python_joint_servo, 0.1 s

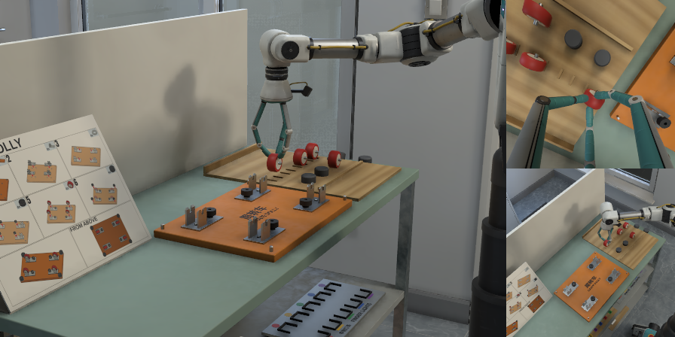R joints 54 53 -58 91 69 -92 -44, 591 -393 80, 0 0 -100, 25 97 0, 18, tips 0 -11 196, 16 6 198, -16 7 198. Torso joints 470. Base. Camera 143 1662 636, 23 -93 -27, -97 -24 0
arm.servo_j([0.945, 0.925, -1.017, 1.592, 1.202, -1.608, -0.761])
arm.gripper.move(0.018)
arm.move_thumb(0.000, -0.011, 0.196)
arm.move_index(0.016, 0.006, 0.198)
arm.move_middle(-0.016, 0.007, 0.198)
torso.move(0.470)
base.move(0.000, 0.000, 0.000)

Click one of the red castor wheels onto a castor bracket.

arm.servo_j([1.004, 0.897, -1.001, 1.639, 1.226, -1.699, -0.697])
arm.gripper.move(0.003)
arm.move_thumb(0.000, -0.006, 0.194)
arm.move_index(-0.007, 0.000, 0.190)
arm.move_middle(0.006, 0.001, 0.190)
